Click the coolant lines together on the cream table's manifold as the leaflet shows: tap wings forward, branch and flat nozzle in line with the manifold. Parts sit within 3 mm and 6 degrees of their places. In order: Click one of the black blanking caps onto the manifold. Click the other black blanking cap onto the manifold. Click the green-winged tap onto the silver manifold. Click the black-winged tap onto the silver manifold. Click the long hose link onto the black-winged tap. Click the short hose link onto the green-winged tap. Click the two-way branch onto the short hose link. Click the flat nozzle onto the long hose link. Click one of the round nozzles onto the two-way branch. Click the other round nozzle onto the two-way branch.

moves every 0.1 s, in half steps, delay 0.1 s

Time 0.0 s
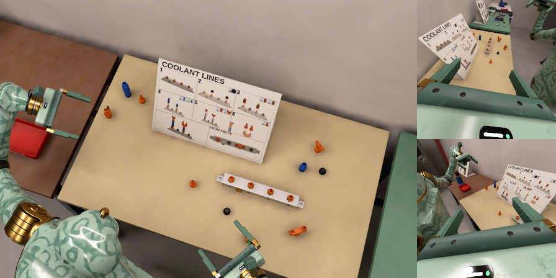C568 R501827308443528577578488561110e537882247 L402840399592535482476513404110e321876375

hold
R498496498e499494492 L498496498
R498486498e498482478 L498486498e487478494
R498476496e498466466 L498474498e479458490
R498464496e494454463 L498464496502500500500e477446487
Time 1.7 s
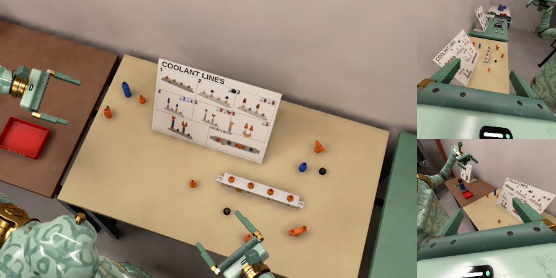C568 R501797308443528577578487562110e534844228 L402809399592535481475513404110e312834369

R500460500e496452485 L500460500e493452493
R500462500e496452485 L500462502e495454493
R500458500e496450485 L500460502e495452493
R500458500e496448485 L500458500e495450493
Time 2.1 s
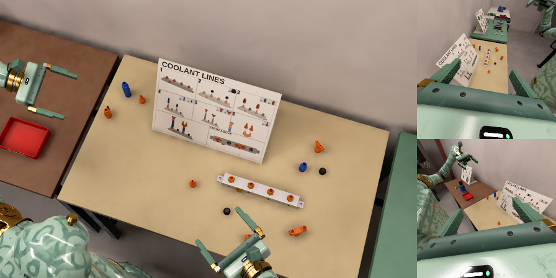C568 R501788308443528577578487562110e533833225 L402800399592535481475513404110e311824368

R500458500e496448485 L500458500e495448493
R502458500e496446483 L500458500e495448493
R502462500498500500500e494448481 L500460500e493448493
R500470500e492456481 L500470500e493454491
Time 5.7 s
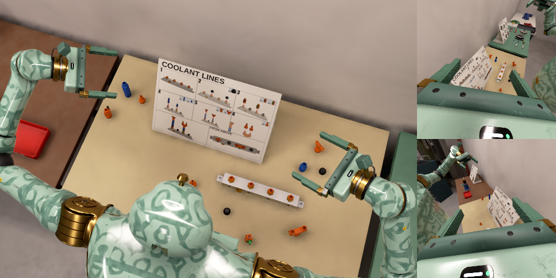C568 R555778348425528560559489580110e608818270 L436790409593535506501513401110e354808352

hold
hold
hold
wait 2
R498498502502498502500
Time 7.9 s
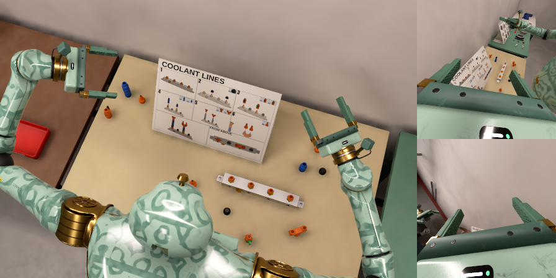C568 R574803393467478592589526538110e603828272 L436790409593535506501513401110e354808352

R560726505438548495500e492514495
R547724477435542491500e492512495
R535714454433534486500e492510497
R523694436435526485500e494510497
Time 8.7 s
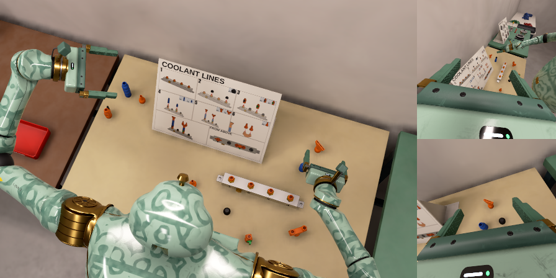C568 R591887380520559578595508470110e600834270 L436790409593535506501513401110e354808352

R502548462478502496500
R500522482488502499500
R501506494
hold
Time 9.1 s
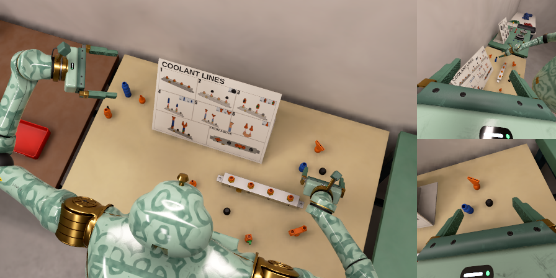C568 R591896373524568569595500468110e599835270 L436790409593535506501513401110e354808352

hold
hold
hold
R500500500500500500460
R500500500500500500460
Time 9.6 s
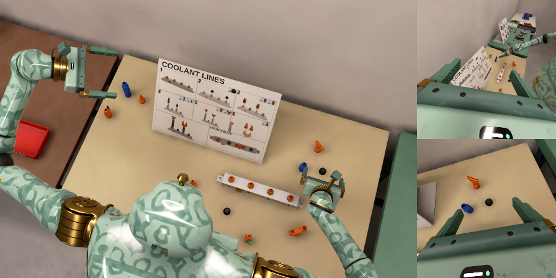C568 R591896373524568569595500467110e599835270 L436790409593535506501513401110e354808352

R498500500500498500460
R498498500500500500472
R500498500500500500500
hold
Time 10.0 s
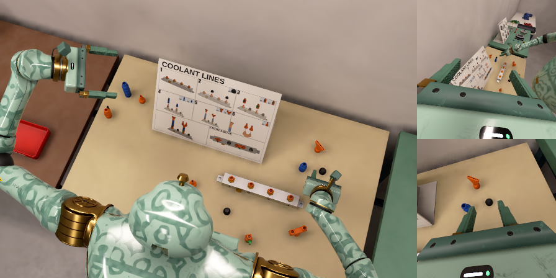C568 R591896373524568569595500468049e599835270 L436790409593535506501513401110e354808352

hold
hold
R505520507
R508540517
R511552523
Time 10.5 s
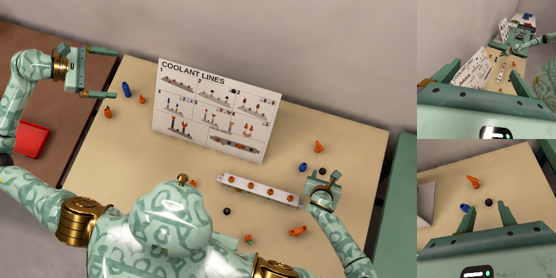C568 R592899374523568569595500468049e599835271 L436790409593535506501513401110e354808352

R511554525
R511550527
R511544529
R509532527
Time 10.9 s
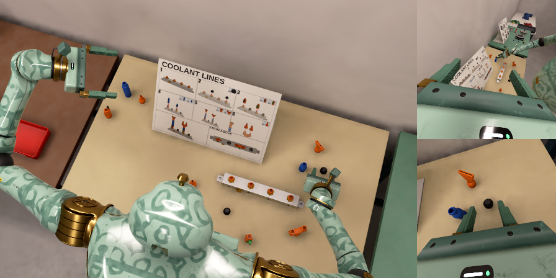C568 R595910380523568569595500468049e595841277 L436790409593535506501513401110e354808352

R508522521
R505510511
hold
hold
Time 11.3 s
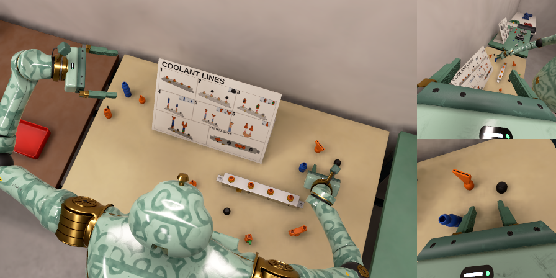C568 R596914384523568569595500468049e592844282 L436790409593535506501513401110e354808352

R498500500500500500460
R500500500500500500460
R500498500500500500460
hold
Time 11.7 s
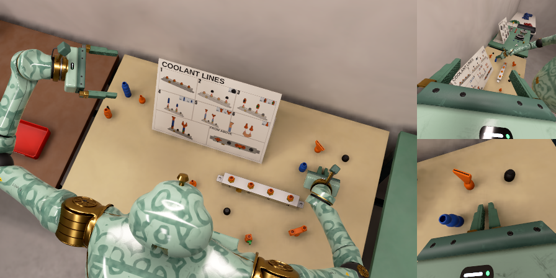C568 R596914384523568569595500468000e592844282 L436790409593535506501513401110e354808352

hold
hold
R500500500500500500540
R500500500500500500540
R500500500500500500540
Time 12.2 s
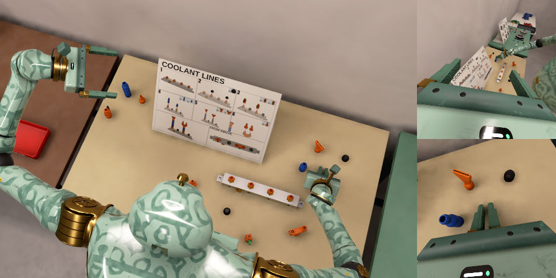C568 R596914384523568569595500468040e592844282 L436790409593535506501513401110e354808352

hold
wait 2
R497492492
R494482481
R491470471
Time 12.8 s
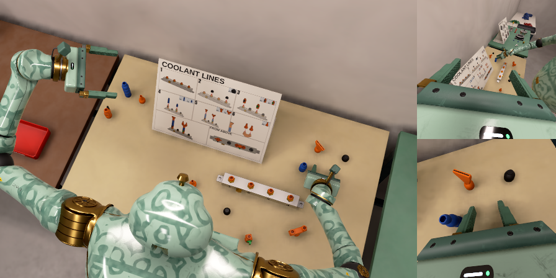C568 R596913384523568569595500468049e592844282 L436790409593535506501513401110e354808352

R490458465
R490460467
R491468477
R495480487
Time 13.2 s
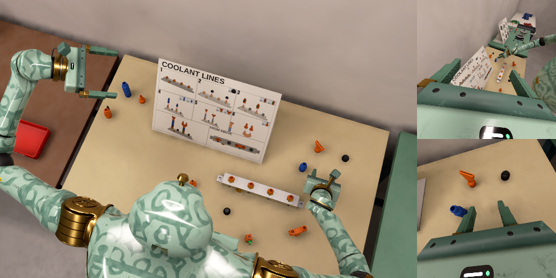C568 R594906377523568569595500468049e596840275 L436790409593535506501513401110e354808352

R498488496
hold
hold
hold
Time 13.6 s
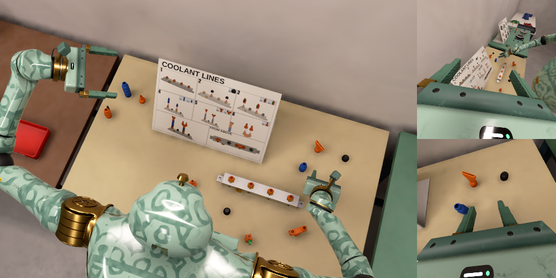C568 R593903376523568569595500468049e597838273 L436790409593535506501513401110e354808352

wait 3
R527500513
R555500528
R574500541
R576502543
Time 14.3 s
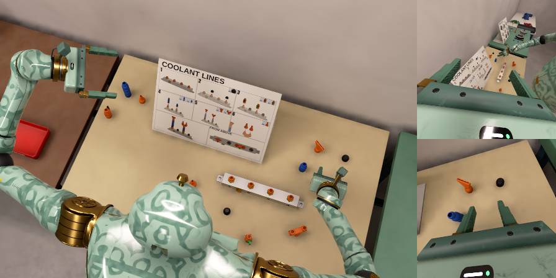C568 R602904381523568569595500468049e598836278 L436790409593535506501513401110e354808352

R572506542
R562514541
R542530541
R524542539
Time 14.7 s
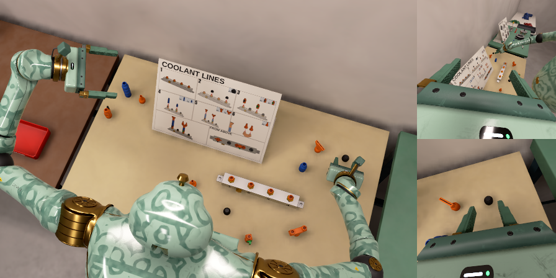C568 R615907390523568569595500468049e597835289 L436790409593535506501513401110e354808352

R512542536
R509532529
R504518515500500498500
R502506504
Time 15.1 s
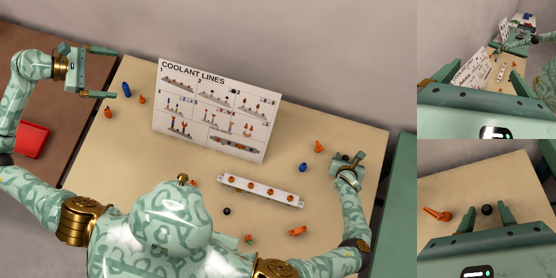C568 R617914396523568569595500468049e592838298 L436790409593535506501513401110e354808352

hold
R500498500500500500460
R498500500500500500460
R500500498500500500465
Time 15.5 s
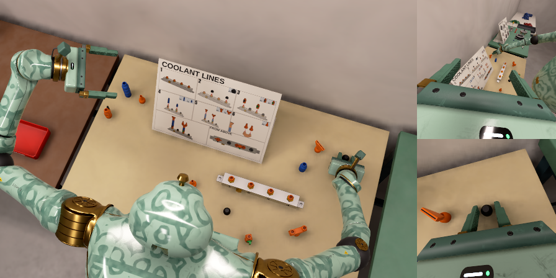C568 R618914396524568569595500468024e592838298 L436790409593535506501513401110e354808352

R500500498
hold
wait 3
R498480498
R492462495
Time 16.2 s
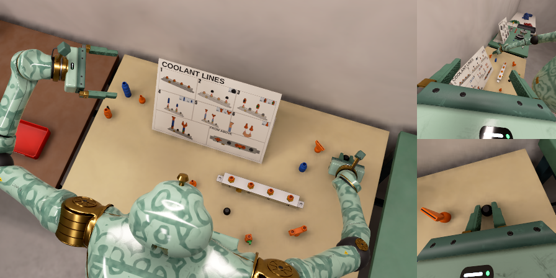C568 R617914396524568569595500468023e593837297 L436790409593535506501513401110e354808352

R472456481500498500500
R447462466500494500500e521498440
R427466452500490500500e518500430
R414470446502486500500
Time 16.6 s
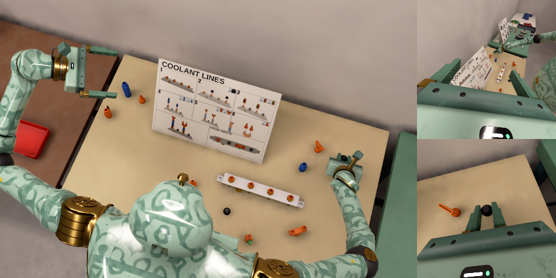C568 R610905391522568570595499470023e597836286 L436790409593535506501513401110e354808352

R408474441502484500500
R404478441500482502500
R404480441500482502500
R404480439500482500500
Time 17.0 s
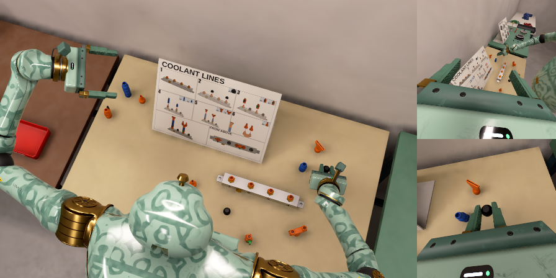C568 R591900379514568572598499481023e600834273 L436790409593535506501513401110e354808352

R408480441500484500500
R414480444500486502500
R431484456500490502500
R451490468500494500500
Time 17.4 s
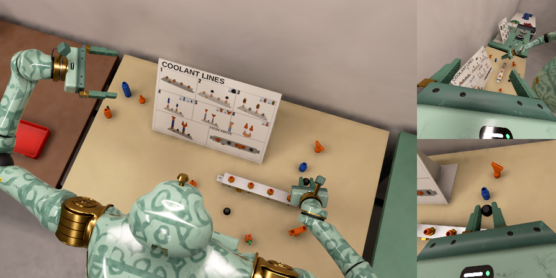C568 R573896367506568573600500492023e601832266 L436790409593535506501513401110e354808352

R474496483500496500500
hold
hold
hold
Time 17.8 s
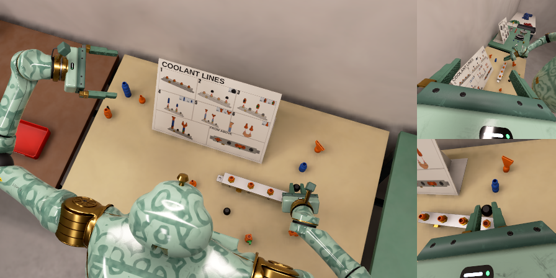C568 R568895364505568573600500494023e600833265 L436790409593535506501513401110e354808352

hold
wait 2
R490506483
R480516467
R482528468
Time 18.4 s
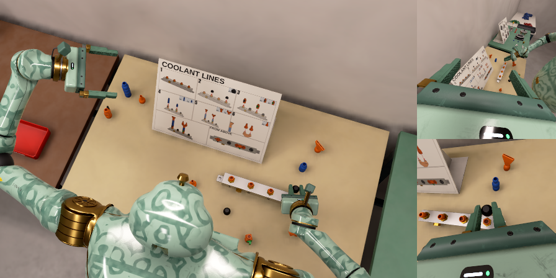C568 R566896360505568573600500494023e600833263 L436790409593535506501513401110e354808352

R488536481
R495536491
R498530498
R500526498
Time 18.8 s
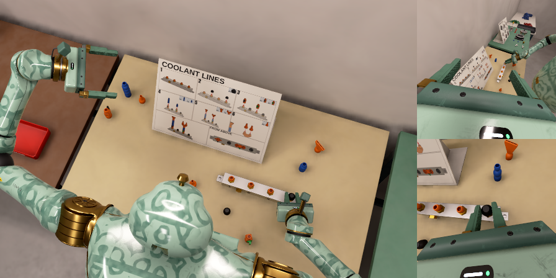C568 R565903358504568573600500494023e598836262 L436790409593535506501513401110e354808352

R500524498
R500520496
R500524496
hold
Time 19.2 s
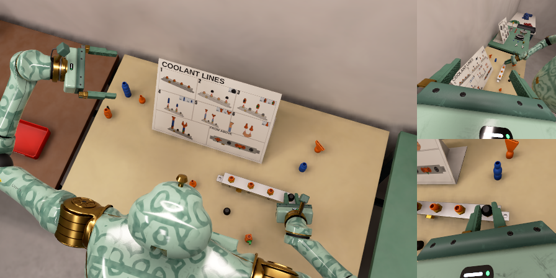C568 R564904358505566575600499494023e596838262 L435790409593535506501513401110e354808352

hold
R500514498
R500504498
R500498498
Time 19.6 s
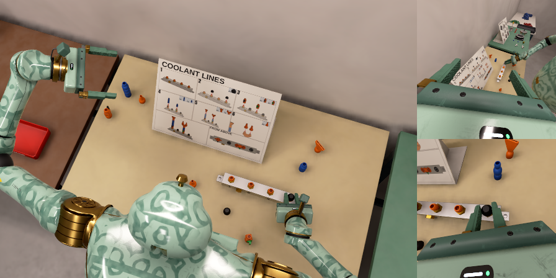C568 R564904358505567574600500494023e597838262 L436790409593535506501513401110e354808352

R500492498
hold
hold
R500494498500500500511
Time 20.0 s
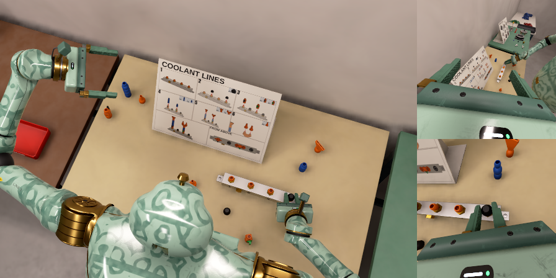C568 R564905358504568573600500494023e597837262 L436790410593535506501513401110e354808352

R500496498
hold
hold
hold
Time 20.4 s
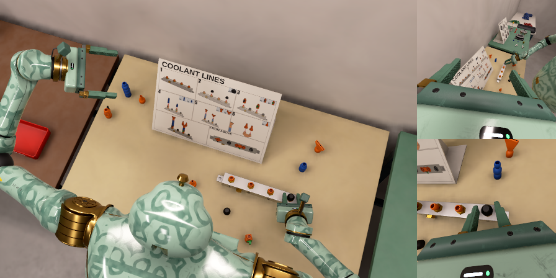C568 R564904358505568573600500494034e597837262 L436790409593535506501513401110e354808352

R500500500
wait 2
R498480482
R494458465
R483446458500496500500
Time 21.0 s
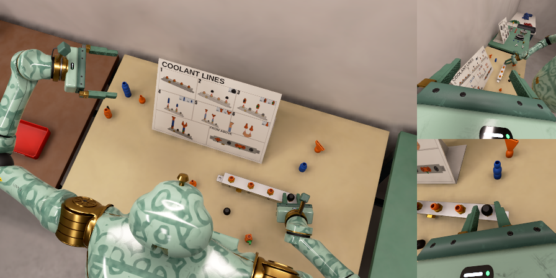C568 R564901356504568573600500494034e599834260 L436790410593535506501513401110e354808352

R466450464498490500515
R444464476496484500500
R425482484494480499500
R405492485492474499500
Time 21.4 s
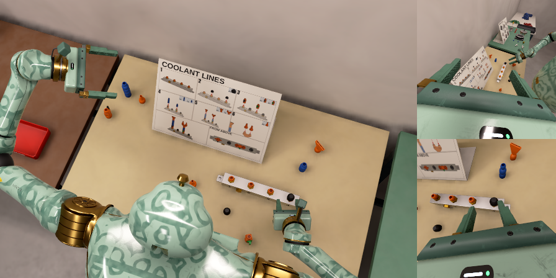C568 R555893349499570572600499502049e600831259 L436790409593535506501513401110e354808352

R391498482490468499500
R387504481488464499500
R387512481488464499500
R391524482490466499500e460556532
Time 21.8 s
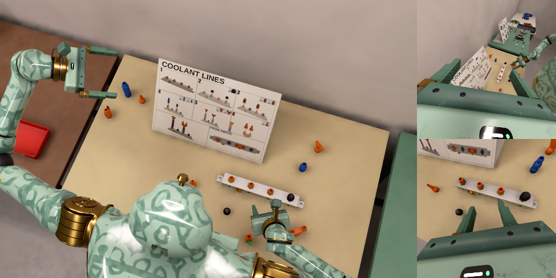C568 R536893345486574566598499522049e597837263 L436790409593535506501513401110e354808352

R401534483492470499500
R425536486494478499500
R453532489496488498500
R479520494
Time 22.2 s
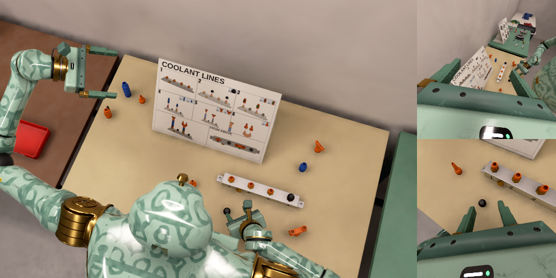C568 R515900342473578556590500543049e587849270 L436790409593535506501513401110e354808352

R492506497498498500500
hold
hold
R502500500
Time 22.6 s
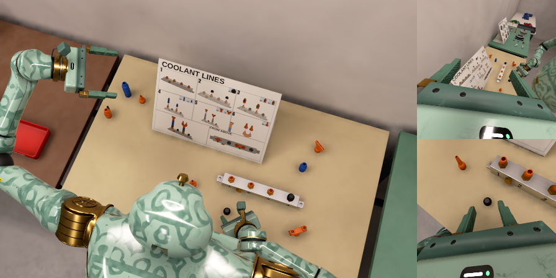C568 R513902341473579555590499544049e587850270 L436790409593535506501513401110e354808352

hold
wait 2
R495518509
R492538521
R489546527
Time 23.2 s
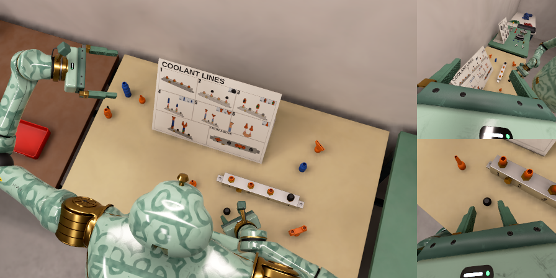C568 R513904343473579555590500544049e585851272 L436790409593535506501513401110e354808352

R487544527
R488534521
R492524515
R497512508
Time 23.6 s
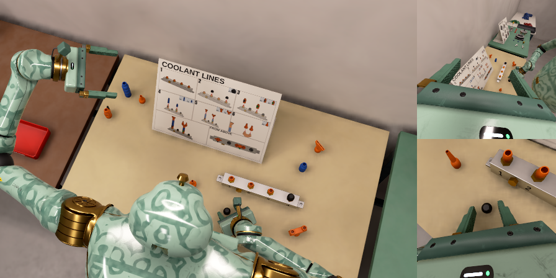C568 R510913348473579555590500544049e581855275 L436790409593535506501513401110e354808352

hold
hold
R500500500500500502460
R500500500500500502460
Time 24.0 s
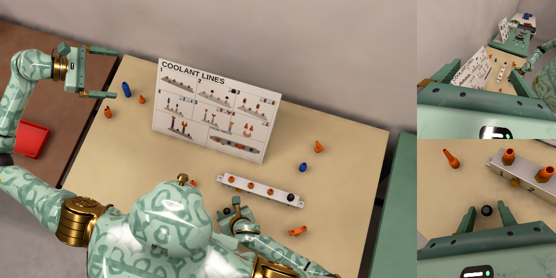C568 R510914349473579555590500544049e581855276 L436790409593535506501513401110e354808352

R500500500500500500471
R500498500
hold
hold
hold
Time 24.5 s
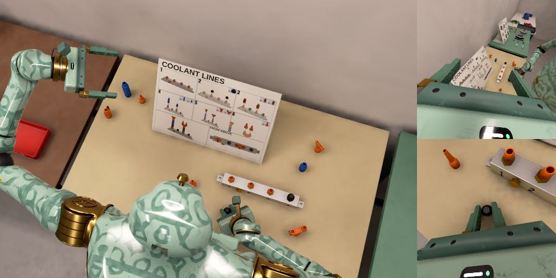C568 R510914349473579555590500544023e581855276 L436790409593535506501513401110e354808352

R500480500
R504458500
R517448508500506500500
R532450516500512500500
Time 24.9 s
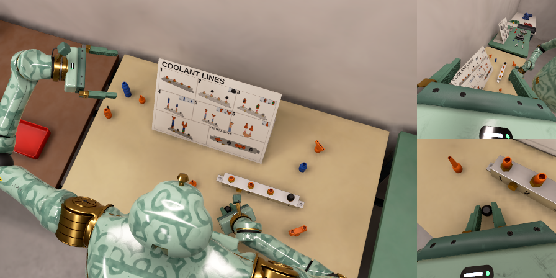C568 R511907349473579556590500543023e583853276 L436790409593535506501513401110e354808352

R551452526500520500500
R567454534500524500500
R574464537500526500500
R571476534500524500500e519484496
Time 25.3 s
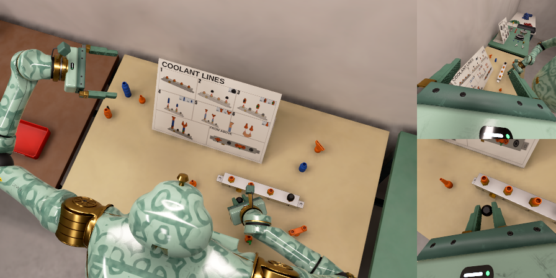C568 R522898355481579559595500530023e587850276 L436790409593535506501513401110e354808352

R555492526500516500500
R538502516500510498500
R521504510
hold
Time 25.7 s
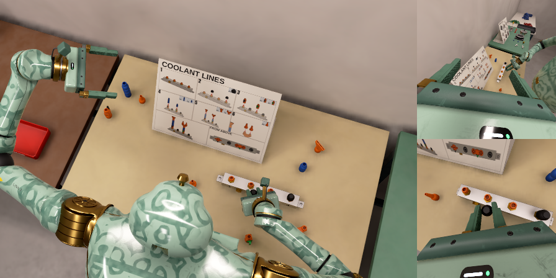C568 R533897360488579560598500520023e590847276 L436790409593535506501513401110e354808352

hold
hold
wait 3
R496502518
R492506535
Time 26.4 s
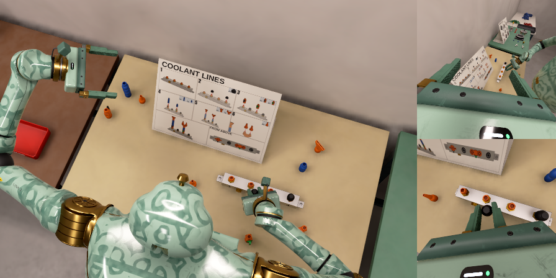C568 R533897360488579560598500520023e590847277 L436790409593535506501513401110e354808352

R489510541
R492512537
R496518522
R499524508
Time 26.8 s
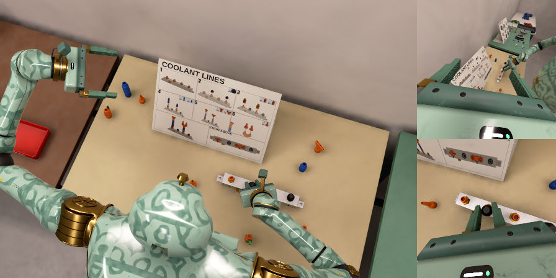C568 R531900369488579560598500520023e586850283 L436790409593535506501513401110e354808352

R500524500
R500522500
R498524498
R500524496
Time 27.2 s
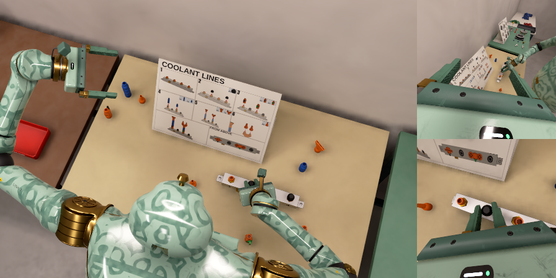C568 R531904369488578561598500520023e585851283 L436790409593535506501513401110e354808353

R500528496
R500530496
R498530496
hold
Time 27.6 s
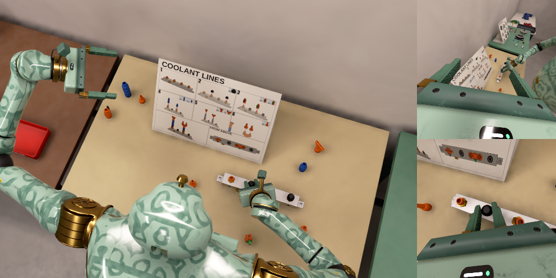C568 R531905369488577563598500520024e585851282 L436790409593535506501513401110e354808352

hold
R498516496
R498504496
R498498496
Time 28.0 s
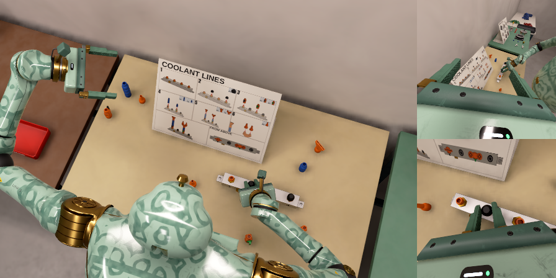C568 R531905369488578562598499520024e585851282 L436790409593535506501513401110e354809352

R498492498
hold
R498490498
hold
hold
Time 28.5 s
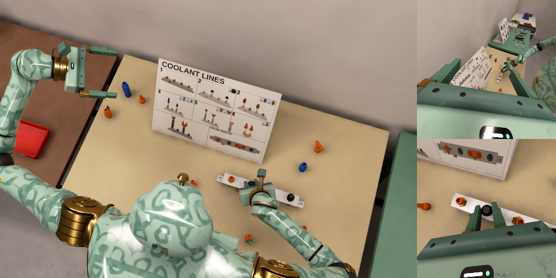C568 R531905369488579560598500520023e585851283 L436790410593535506501513401110e354808353

R498494498500500502511
R498496498
hold
hold
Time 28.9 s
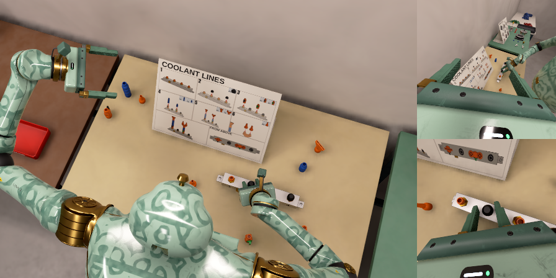C568 R531904369487579560598501520034e585851283 L436790409593535506501513401110e354808352

hold
hold
hold
R504480486
R505460470
